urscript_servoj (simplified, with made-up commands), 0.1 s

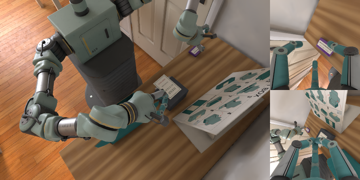R joints 103 31 -72 75 -76 83 -60, 572 -27 283, 8 83 -56, -6 -55 -83, 0, tips 0 -7 146, 6 5 147, -7 5 146. L joints 130 46 -130 120 -142 135 -21, 421 407 105, 2 67 -74, 85 -40 -34, 78, tips 0 47 147, 40 -23 147, -41 -23 147. Torso joints 205. Base. Camera 695 -210 804, -36 23 -90, 65 75 -7
right: servoj([1.7929, 0.5483, -1.2564, 1.3120, -1.3271, 1.4495, -1.0429])
right: rq_move(255)
right: set_thumb([0.000, -0.007, 0.146])
right: set_index([0.006, 0.005, 0.147])
right: set_middle([-0.007, 0.005, 0.146])
left: servoj([2.2732, 0.8090, -2.2730, 2.0969, -2.4819, 2.3641, -0.3705])
left: rq_move(116)
left: set_thumb([0.000, 0.047, 0.147])
left: set_index([0.040, -0.023, 0.147])
left: set_middle([-0.041, -0.023, 0.147])
set_torso([0.205])
set_base([0.000, 0.000, 0.0000])

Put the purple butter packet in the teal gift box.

right: servoj([1.7928, 0.5488, -1.2565, 1.3114, -1.3269, 1.4504, -1.0442])
right: set_thumb([0.000, -0.003, 0.145])
right: set_index([0.002, 0.002, 0.144])
right: set_middle([-0.004, 0.003, 0.145])
left: servoj([2.2836, 0.8575, -2.3245, 2.0456, -2.4974, 2.3597, -0.3776])
left: rq_move(115)
left: set_index([0.041, -0.024, 0.147])
left: set_middle([-0.041, -0.024, 0.147])
set_base([0.000, 0.000, 0.0002])
